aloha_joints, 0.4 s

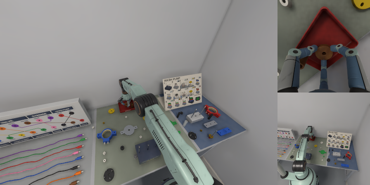R joints -8 67 34 -1 72 -1, 683 94 30, 0 0 -100, 99 16 0, 41, tips 0 -28 146, 24 14 146, -26 15 146. Torso joints 289. Base. Camera 53 183 700, 73 -24 -64, -32 -95 0
[-0.133, 1.170, 0.593, -0.016, 1.260, -0.022, 0.29, 0.000, -0.028, 0.146, 0.024, 0.014, 0.146, -0.026, 0.015, 0.146, 0.289, 0.000, 0.000, 0.000]

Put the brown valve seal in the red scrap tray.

[-0.133, 1.177, 0.603, -0.016, 1.241, -0.023, 0.19, -0.001, -0.006, 0.137, -0.003, 0.001, 0.132, 0.001, -0.004, 0.131, 0.289, 0.000, 0.000, 0.000]
